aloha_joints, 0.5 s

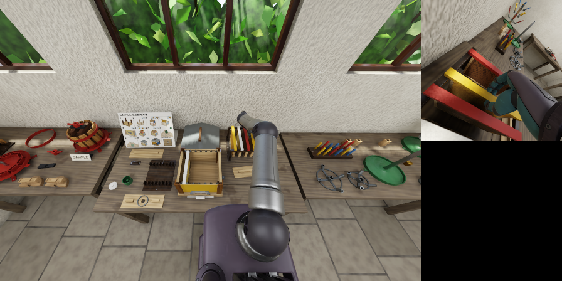R joints 12 87 20 39 114 -66 -66, 711 -172 916, 0 -1 -100, 0 -100 1, 18, tips 15 30 125, 24 62 126, 7 62 126, -10 41 66, -21 39 59. Torso joints 881. Base. Head 0 52. Camera 19 153 1759, 61 0 -79, 0 -100 0
[0.212, 1.514, 0.354, 0.687, 1.988, -1.150, -1.147, 0.18, 0.015, 0.030, 0.125, 0.024, 0.062, 0.126, 0.007, 0.062, 0.126, -0.010, 0.041, 0.066, -0.021, 0.039, 0.059, 0.881, 0.000, 0.000, 0.000, 0.000, 0.908]

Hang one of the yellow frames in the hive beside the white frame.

[0.218, 1.472, 0.359, 0.727, 1.989, -1.159, -1.144, 0.00, 0.017, 0.049, 0.119, 0.023, 0.055, 0.122, 0.005, 0.052, 0.122, -0.010, 0.041, 0.062, -0.020, 0.039, 0.056, 0.881, 0.000, 0.000, 0.000, 0.000, 0.908]
